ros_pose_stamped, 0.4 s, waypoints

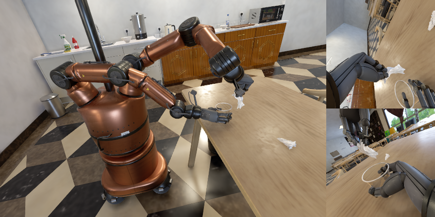R 312 546 800, -30 92 -26, 95 31 0, 47, tips 12 10 104, 18 69 105, 3 69 105, -11 68 102. L 350 583 901, -35 6 -94, 16 -98 -13, 0, tips 12 -30 105, 18 -42 105, 3 -44 107, -11 -38 102. Camera 857 225 1205, -86 7 -51, 15 98 -13
right_pose: {position: {x: 0.3119, y: 0.5457, z: 0.7996}, orientation: {x: -0.466, y: -0.641, z: -0.357, w: 0.494}}
right_gripper: {position: 0.0466}
right_thumb: {thumb_x: 0.0123, thumb_y: 0.0095, thumb_z: 0.1041}
right_index: {index_x: 0.0177, index_y: 0.0687, index_z: 0.1053}
right_middle: {middle_x: 0.0033, middle_y: 0.0689, middle_z: 0.1049}
right_ring: {ring_x: -0.0106, ring_y: 0.0677, ring_z: 0.1025}
left_pose: {position: {x: 0.3497, y: 0.5830, z: 0.9010}, orientation: {x: -0.979, y: -0.092, z: 0.172, w: 0.049}}
left_gripper: {position: 0.0004}
left_thumb: {thumb_x: 0.0117, thumb_y: -0.0300, thumb_z: 0.1052}
left_index: {index_x: 0.0176, index_y: -0.0416, index_z: 0.1053}
left_middle: {middle_x: 0.0030, middle_y: -0.0445, middle_z: 0.1071}
left_ring: {ring_x: -0.0107, ring_y: -0.0382, ring_z: 0.1022}

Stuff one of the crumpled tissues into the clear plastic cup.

right_pose: {position: {x: 0.3118, y: 0.5457, z: 0.7995}, orientation: {x: -0.466, y: -0.641, z: -0.357, w: 0.494}}
right_gripper: {position: 0.0321}
right_thumb: {thumb_x: 0.0129, thumb_y: 0.0142, thumb_z: 0.1047}
right_index: {index_x: 0.0177, index_y: 0.0663, index_z: 0.1054}
right_middle: {middle_x: 0.0033, middle_y: 0.0678, middle_z: 0.1051}
right_ring: {ring_x: -0.0105, ring_y: 0.0664, ring_z: 0.1024}
left_pose: {position: {x: 0.3089, y: 0.5473, z: 0.8868}, orientation: {x: -0.951, y: -0.070, z: 0.297, w: 0.058}}
left_gripper: {position: 0.0000}
left_thumb: {thumb_x: 0.0131, thumb_y: -0.0411, thumb_z: 0.1017}
left_index: {index_x: 0.0172, index_y: -0.0362, index_z: 0.1032}
left_middle: {middle_x: 0.0034, middle_y: -0.0391, middle_z: 0.1043}
left_ring: {ring_x: -0.0106, ring_y: -0.0386, ring_z: 0.1022}
